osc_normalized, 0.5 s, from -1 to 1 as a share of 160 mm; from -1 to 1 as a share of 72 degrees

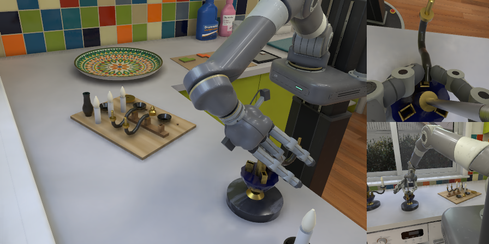R 505 356 143, -67 13 -73, -4 98 21, 6, tips 0 -17 175, 30 94 176, 0 13 178, -30 104 173. Camera 1015 836 609, -40 -76 -50, -90 44 5

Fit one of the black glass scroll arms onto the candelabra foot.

[0.004, -0.001, 0.019, 0.001, 0.003, 0.000, 0.75, 0.000, -0.118, 0.027, 0.000, 0.056, -0.027, 0.000, 0.164, 0.051, 0.000, 0.027, -0.017]
